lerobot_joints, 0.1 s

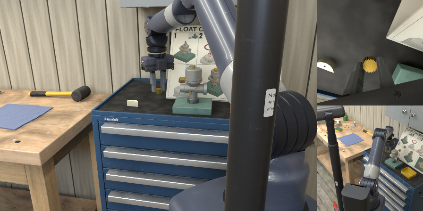R joints 1 53 51 0 76 -2, 652 -10 57, 0 -1 -100, 2 -100 1, 25. Torso joints 551. Base. Camera -320 378 366, 87 -35 -34, -38 -93 -2
{"j1.pos": 0.9, "j2.pos": 52.7, "j3.pos": 51.2, "j4.pos": -0.4, "j5.pos": 75.8, "j6.pos": -2.0, "grip.pos": 23, "t1.pos": 551.1, "forward.pos": 0.0, "left.pos": 0.0, "turn_left.pos": 0.0}

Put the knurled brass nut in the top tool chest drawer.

{"j1.pos": 0.7, "j2.pos": 54.8, "j3.pos": 52.4, "j4.pos": -0.4, "j5.pos": 72.2, "j6.pos": 11.7, "grip.pos": 0, "t1.pos": 551.1, "forward.pos": 0.0, "left.pos": 0.0, "turn_left.pos": 0.0}
